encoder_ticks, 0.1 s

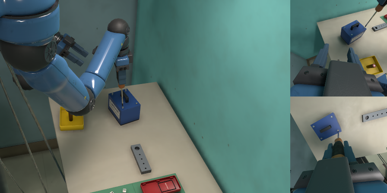R joints -50 27 89 -4 -113 53, 420 169 250, 9 0 -100, -7 -100 0, 30. L joints 76 -12 113 58 -107 -94, 313 403 211, 74 -37 -56, -51 -86 -10, 55. Torso joints 808. Base. Camera 65 -897 1076, 31 71 -63, 94 -34 9
1476,2359,3057,2000,763,2648,30,2912,1911,3338,2704,834,974,55,808,0,0,2048

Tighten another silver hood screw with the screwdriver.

1477,2358,3057,1999,761,2334,0,2912,1911,3338,2704,834,974,55,808,0,0,2048
